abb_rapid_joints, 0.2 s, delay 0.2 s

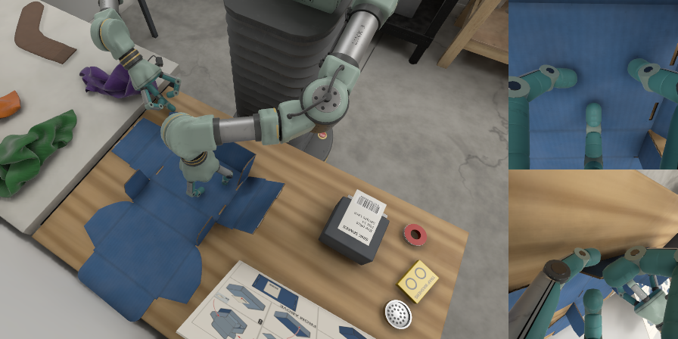R joints 43 60 -58 110 -102 66 114, 433 -192 34, 9 67 -74, 11 73 67, 9, tips 0 0 147, 16 10 108, -16 9 108. L joints 73 8 -80 63 -145 110 137, 575 35 14, -1 3 -100, -48 88 3, 52, tips 0 47 145, 24 -13 142, -24 -13 142. Torso joints 325. Base. Camera 766 308 731, -36 -23 -90, -51 86 -1
T_ROB_R: MoveAbsJ [43.2,60.1,-57.9,110.0,-101.7,65.9,114.4], vmax, fine, tool0;
T_ROB_R: g_MoveTo 9.3;
T_ROB_R: Set_thumb [0.0,0.2,146.9];
T_ROB_R: Set_index [16.3,9.5,108.5];
T_ROB_R: Set_middle [-16.4,9.3,108.4];
T_ROB_L: MoveAbsJ [72.5,7.8,-79.7,63.1,-145.0,110.3,136.8], vmax, fine, tool0;
T_ROB_L: g_MoveTo 51.6;
T_ROB_L: Set_thumb [0.0,46.5,145.0];
T_ROB_L: Set_index [23.5,-13.4,142.4];
T_ROB_L: Set_middle [-24.4,-13.4,142.4];
Set_torso [325.4];
Set_base [0.0,0.0,0.0];

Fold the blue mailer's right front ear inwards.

T_ROB_R: MoveAbsJ [44.7,55.5,-59.2,106.0,-103.8,66.6,114.7], vmax, fine, tool0;
T_ROB_R: Set_thumb [0.0,0.1,147.0];
T_ROB_R: Set_index [16.4,9.3,108.7];
T_ROB_R: Set_middle [-16.3,9.1,108.9];
T_ROB_L: MoveAbsJ [70.3,8.3,-78.5,63.3,-145.2,107.5,137.3], vmax, fine, tool0;
T_ROB_L: g_MoveTo 76.9;
T_ROB_L: Set_thumb [0.0,47.5,146.5];
T_ROB_L: Set_index [40.0,-23.3,146.4];
T_ROB_L: Set_middle [-39.5,-23.1,146.4];
Set_base [0.0,-0.1,0.0];
